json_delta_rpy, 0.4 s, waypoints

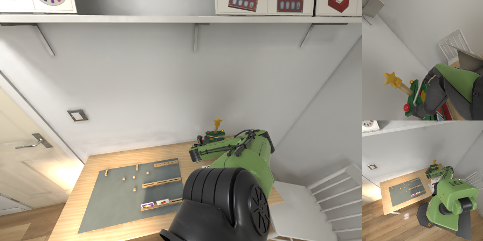R 187 -658 284, 37 -87 -34, -93 -35 -11, 44, tips 16 7 125, 15 86 125, 6 44 63, -10 43 56. Base. Head -60 39. Camera 92 -75 880, 39 -68 -63, -87 -49 0

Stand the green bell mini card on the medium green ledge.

{"arm": {"position": {"x": -20.5, "y": -15.2, "z": -6.4}, "rotation": {"roll": 1.3, "pitch": 4.6, "yaw": 11.8}, "grip": 0.30, "thumb": {"thumb_x": 1.4, "thumb_y": 14.0, "thumb_z": -0.9}, "index": {"index_x": 1.2, "index_y": -13.7, "index_z": -0.2}, "middle": {"middle_x": 0.0, "middle_y": 0.5, "middle_z": 0.1}, "ring": {"ring_x": 0.0, "ring_y": 0.5, "ring_z": 0.1}}, "head": {"pan": 0.1, "tilt": 0.0}}
